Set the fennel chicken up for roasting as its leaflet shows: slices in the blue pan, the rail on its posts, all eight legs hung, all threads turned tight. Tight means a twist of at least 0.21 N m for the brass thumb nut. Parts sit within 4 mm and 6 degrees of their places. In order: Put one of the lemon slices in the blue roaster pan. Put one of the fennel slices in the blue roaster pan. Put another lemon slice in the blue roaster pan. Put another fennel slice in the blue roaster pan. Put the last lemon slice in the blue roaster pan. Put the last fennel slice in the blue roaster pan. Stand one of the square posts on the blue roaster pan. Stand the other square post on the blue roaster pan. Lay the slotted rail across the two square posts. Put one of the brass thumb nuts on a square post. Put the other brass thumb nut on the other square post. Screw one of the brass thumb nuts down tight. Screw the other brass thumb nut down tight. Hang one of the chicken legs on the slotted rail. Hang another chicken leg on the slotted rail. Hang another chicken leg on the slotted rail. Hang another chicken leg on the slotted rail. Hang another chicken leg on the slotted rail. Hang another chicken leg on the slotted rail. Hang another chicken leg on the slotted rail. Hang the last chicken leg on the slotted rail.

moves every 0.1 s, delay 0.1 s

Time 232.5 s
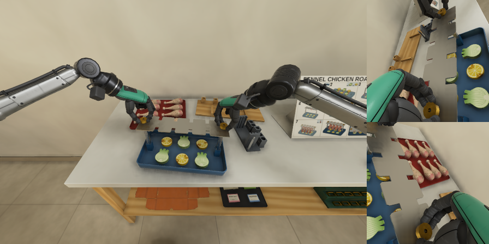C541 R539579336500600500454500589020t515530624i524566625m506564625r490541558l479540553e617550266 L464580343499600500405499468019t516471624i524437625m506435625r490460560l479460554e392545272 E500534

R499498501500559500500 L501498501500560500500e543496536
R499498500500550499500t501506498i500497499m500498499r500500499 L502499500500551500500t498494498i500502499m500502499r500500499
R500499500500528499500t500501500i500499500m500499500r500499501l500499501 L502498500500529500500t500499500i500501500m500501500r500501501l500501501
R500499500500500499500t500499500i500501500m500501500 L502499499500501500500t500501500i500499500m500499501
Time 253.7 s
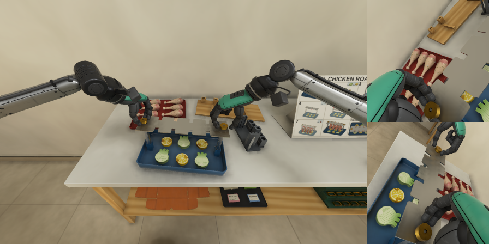C541 R539579336500600500404500527034t515522624i524571625m506571625r490540566l478540559e615548269 L464580342500600501458500409026t515475624i524433625m506433625r490460566l478460560e388539267 E500534

Li500505500m500505500
Lt500499500i500505500m500501500
Lt500495499i499503499m500503499
Lt501484495i499507497m500507496r500500498l501500498
Lt502475492i498511496m500512495r500500497
Lt502481494i499509497m500509496r500500497l501500497
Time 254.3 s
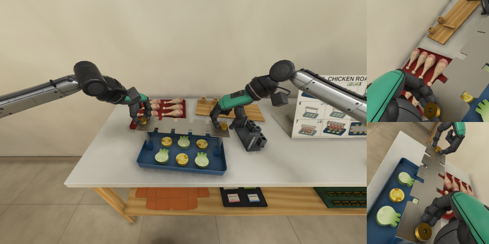C541 R539580336500600500404500527034t515522624i524571625m506571625r490540566l478540559e615548269 L464580342500600501458500409021t515473624i524437626m506436626r490460566l478460560e388539267 E500534

Li498510497m500510496r500500497
Lm499510496r500500497l500500498
Lr500500497l500500498
hold
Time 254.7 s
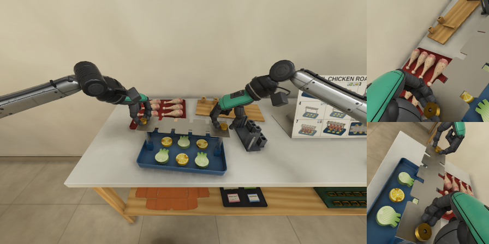C541 R539580336500600500404500527034t515522624i524571625m506571625r490540566l478540559e615548269 L464580342500600501458500409019t516471624i524437625m506436625r490460561l479460556e388539267 E500534

Lr500500497l500499498
hold
L499499500500508500500t500482494r500499498l500499498
L499499500500523500500
L499499500500530499500t500481494r500499499l500499498
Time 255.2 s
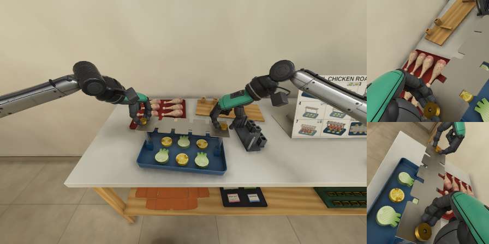C541 R539580336500600500404500527034t515522624i524571625m506571625r490540566l478540559e615548269 L464580342500600500451500413019t516471624i524437625m506436625r490460558l478459553e387539267 E500534

L499499500500527499500t500478492i498512496m500512495r500499499
L500499500500522500500t501475491i498514495m500513495
L500499500500520500500t500474490r499499499
L500499500500520500500r499499499
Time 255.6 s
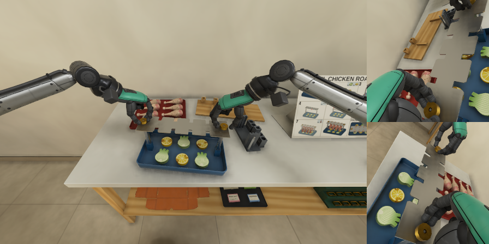C541 R539579336500600500404500527034t515522624i524571625m506571625r490540566l478540559e615548269 L464580342500600500423500436019t516471624i523437625m506437625r490459557l478458551e388541267 E500534

L500499500500520500500
L500499500501520500500e506499508
L500499499500520499500
L500499499500520500500
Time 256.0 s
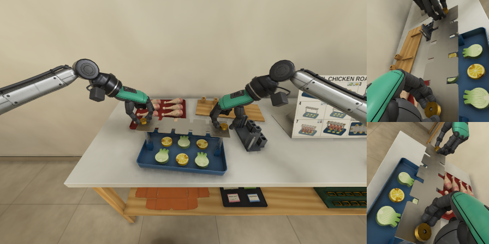C541 R539579336500600500404500527034t515522624i524571625m506571625r490540566l478540559e615548269 L464580342500600500408500460018t517470624i524436625m506438625r490458556l478458551e390541269 E500534

L500499499500520500500
L501499499500520500500
L501499499500520500500t498475490i498516494m500510495r500499499
L500499498500516500500
